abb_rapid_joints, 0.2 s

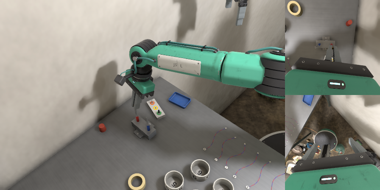R joints -27 133 44 124 -54 77 -125, 435 -249 299, 0 0 -100, 0 -100 0, 110. L joints 95 -13 -119 26 103 -75 69, 823 -31 124, 26 14 -96, 49 -87 1, 5. Torso joints 639. Camera 764 568 818, 3 -68 -73, -99 7 -11
T_ROB_R: MoveAbsJ [-26.7,132.6,43.6,123.9,-54.0,76.6,-124.9], vmax, fine, tool0;
T_ROB_R: g_MoveTo 110.0;
T_ROB_L: MoveAbsJ [95.5,-12.9,-118.5,26.1,103.4,-74.8,68.6], vmax, fine, tool0;
T_ROB_L: g_MoveTo 5.2;
Set_torso [639.4];

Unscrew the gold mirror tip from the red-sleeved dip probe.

T_ROB_L: MoveAbsJ [95.5,-12.8,-118.4,26.2,103.5,-74.9,68.5], vmax, fine, tool0;
T_ROB_L: g_MoveTo 20.2;
